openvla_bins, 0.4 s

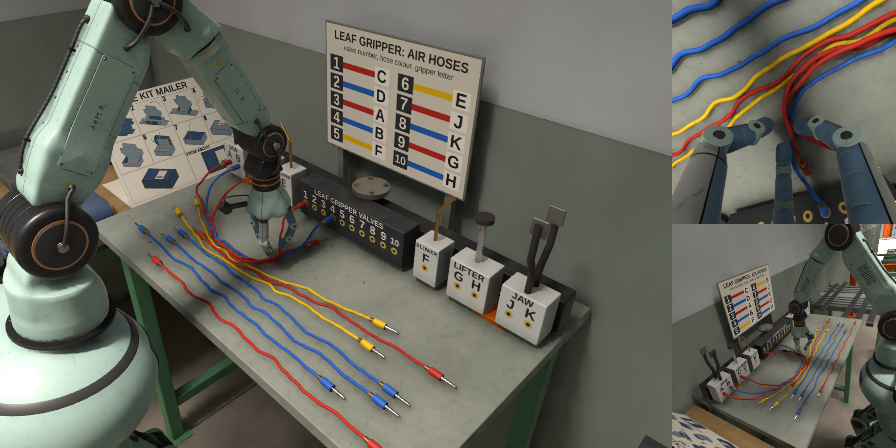R -140 45 1206, 2 83 55, 18 -55 82, 25, tips 0 -21 147, 18 10 146, -18 10 146. Base. Camera 752, 0 -84 -54

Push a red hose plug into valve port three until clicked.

127 137 133 126 167 159 46 128 128 128 128 128 128 128 128 128 128 128 128
